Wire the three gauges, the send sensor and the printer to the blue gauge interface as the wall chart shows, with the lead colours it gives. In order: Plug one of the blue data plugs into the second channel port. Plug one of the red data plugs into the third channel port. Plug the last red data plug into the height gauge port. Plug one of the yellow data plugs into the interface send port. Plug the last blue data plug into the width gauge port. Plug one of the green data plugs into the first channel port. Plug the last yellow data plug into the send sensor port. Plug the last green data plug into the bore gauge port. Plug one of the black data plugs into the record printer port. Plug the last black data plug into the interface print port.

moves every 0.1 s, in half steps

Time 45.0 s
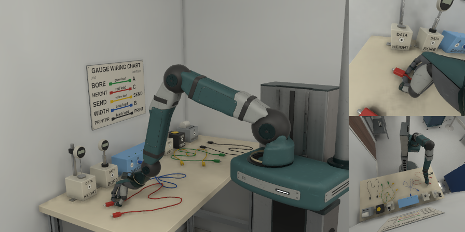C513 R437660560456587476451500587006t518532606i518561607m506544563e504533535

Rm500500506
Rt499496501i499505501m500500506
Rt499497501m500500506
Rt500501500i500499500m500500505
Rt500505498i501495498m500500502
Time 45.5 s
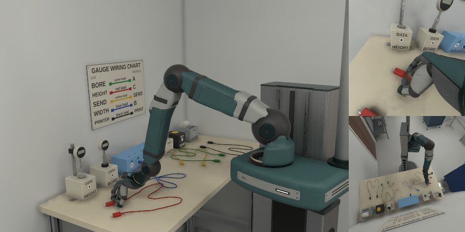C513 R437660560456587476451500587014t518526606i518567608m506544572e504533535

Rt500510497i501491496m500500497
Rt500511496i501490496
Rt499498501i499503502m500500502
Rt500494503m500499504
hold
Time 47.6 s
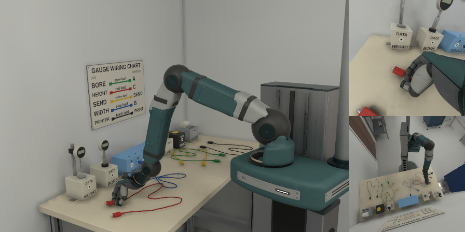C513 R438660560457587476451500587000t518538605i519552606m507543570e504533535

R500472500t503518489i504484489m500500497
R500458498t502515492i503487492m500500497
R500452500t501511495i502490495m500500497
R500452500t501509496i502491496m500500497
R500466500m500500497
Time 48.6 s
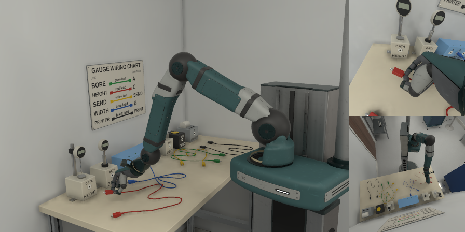C513 R438648560457587476451500587000t518537606i519552607m507544563e509523532

R506492508498504500500
R510482519496508499500
R517472531492512498500
R522464543491516496500
R531460557489520495500
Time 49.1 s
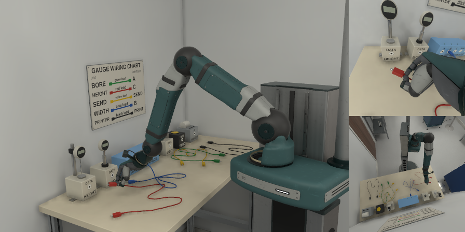C513 R441641567456586475460506592000t517537606i519552607m507544563e513519534

R536458569487526495500
R542464579483530494500
R545474583483532494500t502513493i503488493m500501499
R549486586483532494500t502516491i503487491
R550494589483534496500
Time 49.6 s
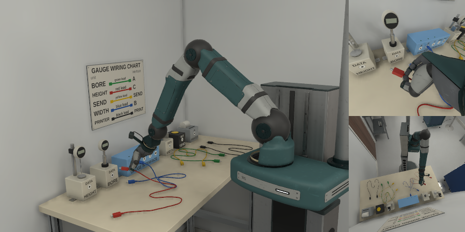C513 R452634587453584474487522597000t517537606i519551607m507545563e522513540

R550498589483534496500i503487491
R550500589483534496500
R552502589483534496500t502513493i503488493
R552502589483532496500t502511494i502490494
R551500587483532496500
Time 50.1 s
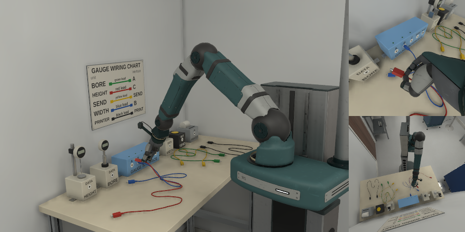C513 R464634610448582476517538591000t517537607i519551608m507545562e528516549

R551500587483532496500
R551502587484532496500
R551506587484532498500t502514492i502488492
R549510586484532498500t502516490i503486490
R547516586484530496500t502518489i503484489
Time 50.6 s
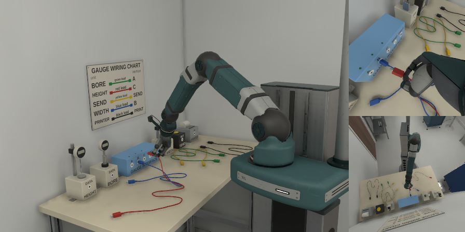C513 R476636632444580479543550575000t517537607i519551608m507545562e533524560

R528534577488524497500t503520487i504483487
R509552564492516498500t503522485i504481485
R489560545496508499500t504523484
R481556528
R480544516i505480484
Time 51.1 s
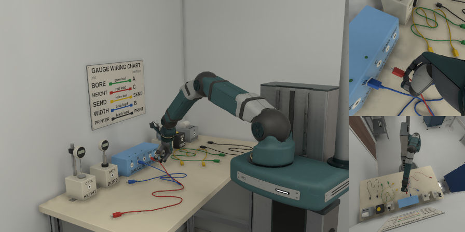C513 R476649645443580480551553567000t517538606i519551608m507545562e532543569

R485530509502498500500
R493516504t504521485i504481485
Rt503519487i504483487
Rt503516491i503486491m500500499
Rt502512494i502490494
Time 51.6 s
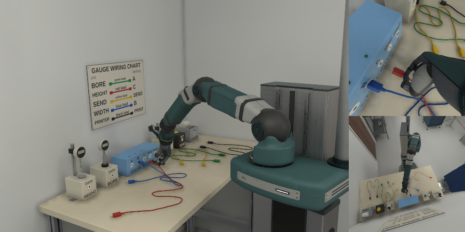C513 R474652645443580480550553568000t517538607i519551608m507545562e530548570

Rt502510495i502491495
Rt502508496i502493496m500500501
Rt502509495i502492495m500499502
hold
Rt502510494i499491494m500500502
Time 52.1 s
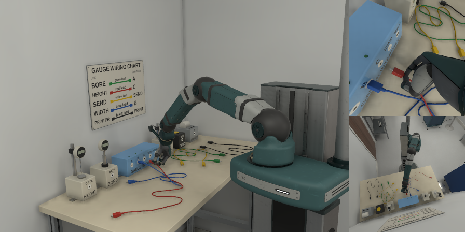C513 R474652645443580480550553568000t516537607i519551608m507544563e530548570

Rt502508495i501493495
hold
R495498503498500500500t502510495i502492495
R486496513491500496500
R481494520487500493500t502511494i502490494
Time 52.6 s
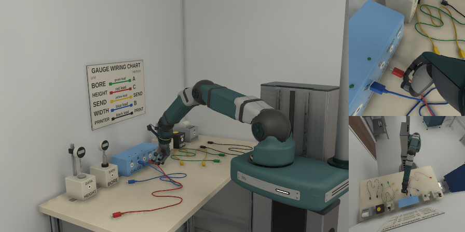C513 R473651647445580477552555566000t516537607i519552608m507545564e530551570

R481496518489500493500
R483498512t502512493i502489493
R488500505500498500500
R493500504t503513492i502489492
R495500503t502512493i501489493
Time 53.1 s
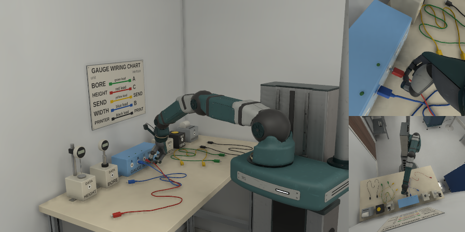C513 R470651649447580474552556565000t517537607i520551608m507545564e529561571

R495498503m500500499
R493498504t503513493i502489493
Rt503515491i502487490
R493498504t503516491i502486490
Rt503516490
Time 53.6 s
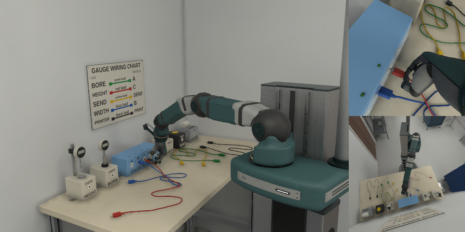C513 R469651650447580474552556564000t516538607i519552608m507545564e528563571

hold
Rt504517489i503485489m500500501
R498496501i503484489
R505496497t504518489i503484488
R510498494t504518488
